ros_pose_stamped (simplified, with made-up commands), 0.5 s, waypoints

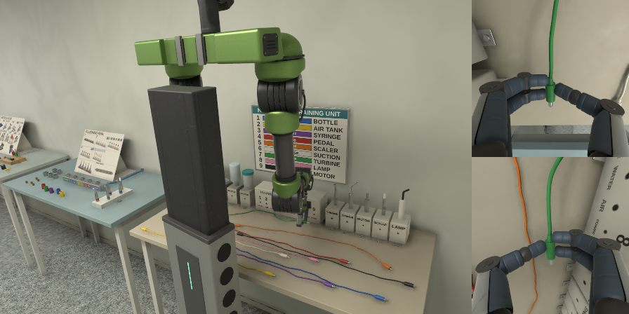R 430 -61 46, 24 8 -97, 91 34 25, 7, tips 0 -13 128, 12 10 130, -12 12 130. L 306 533 46, 3 1 -100, -100 -1 -3, 7, tips 0 13 128, 12 -11 130, -12 -11 131. Base. Camera -709 -805 866, 67 67 -33, 69 -72 -8
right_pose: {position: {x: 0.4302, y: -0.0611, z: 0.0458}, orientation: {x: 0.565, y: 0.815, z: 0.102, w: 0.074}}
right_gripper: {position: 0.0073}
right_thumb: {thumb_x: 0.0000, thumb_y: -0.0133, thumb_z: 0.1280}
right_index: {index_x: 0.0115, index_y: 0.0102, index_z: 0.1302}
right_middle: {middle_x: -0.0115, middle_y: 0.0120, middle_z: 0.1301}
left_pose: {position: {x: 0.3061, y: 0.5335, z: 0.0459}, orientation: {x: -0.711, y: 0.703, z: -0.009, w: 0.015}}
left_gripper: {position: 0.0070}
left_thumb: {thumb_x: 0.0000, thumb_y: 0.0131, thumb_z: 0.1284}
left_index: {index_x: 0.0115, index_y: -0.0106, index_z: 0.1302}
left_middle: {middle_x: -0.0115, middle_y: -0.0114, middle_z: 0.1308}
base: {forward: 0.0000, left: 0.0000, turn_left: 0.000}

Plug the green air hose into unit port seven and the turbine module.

right_pose: {position: {x: 0.4486, y: -0.1402, z: 0.0630}, orientation: {x: 0.295, y: 0.952, z: 0.075, w: 0.030}}
right_gripper: {position: 0.0000}
right_thumb: {thumb_x: 0.0000, thumb_y: -0.0081, thumb_z: 0.1256}
right_index: {index_x: 0.0115, index_y: 0.0063, index_z: 0.1284}
right_middle: {middle_x: -0.0115, middle_y: 0.0077, middle_z: 0.1283}
left_pose: {position: {x: 0.3487, y: 0.3886, z: 0.0626}, orientation: {x: -0.460, y: 0.886, z: -0.052, w: 0.032}}
left_gripper: {position: 0.0000}
left_thumb: {thumb_x: 0.0000, thumb_y: 0.0069, thumb_z: 0.1257}
left_index: {index_x: 0.0115, index_y: -0.0058, index_z: 0.1277}
left_middle: {middle_x: -0.0115, middle_y: -0.0061, middle_z: 0.1281}
base: {forward: 0.0001, left: 0.0001, turn_left: 0.000}
